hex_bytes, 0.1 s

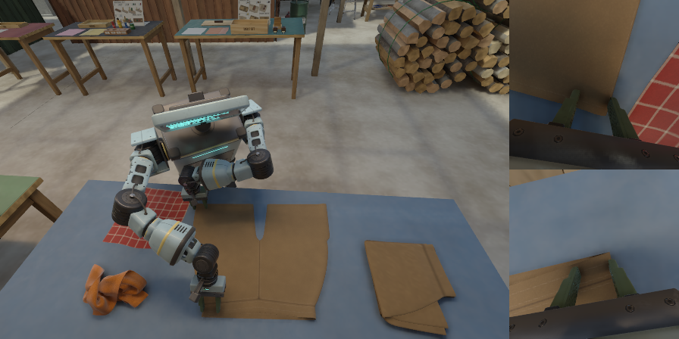R -190 917 215, -3 88 -47, -100 -1 5, 45. L -296 918 647, 3 100 -3, -100 3 -4, 45. Base. Camera 1736, -3 72 69, 100 4 0

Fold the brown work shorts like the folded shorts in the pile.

80980981380080080096D7FF80180D80080080096E800800800
